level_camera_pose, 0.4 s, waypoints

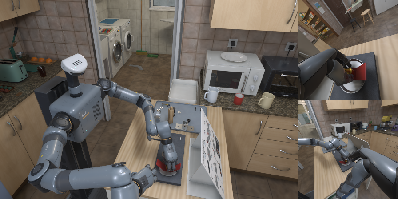R -52 707 497, -32 76 56, 87 0 49, 96, tips 17 -13 122, 29 106 123, 6 107 125, -18 107 121. L 102 951 727, 0 100 0, -37 0 93, 22, tips 16 -28 124, 25 -67 125, 6 -65 124, -13 -40 67. Base. Camera 1005, 0 56 83, 100 0 0
R487677374468576556587500549096t500500500i500500500m500500500r500500500 L525738432500600500463500593022t500500500i500500500m500500500r500500500 B500500500

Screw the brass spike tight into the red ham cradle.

R487677374468576556587501549096 L526738432500600500536500593001t503475492i499514496m500511495r500500497
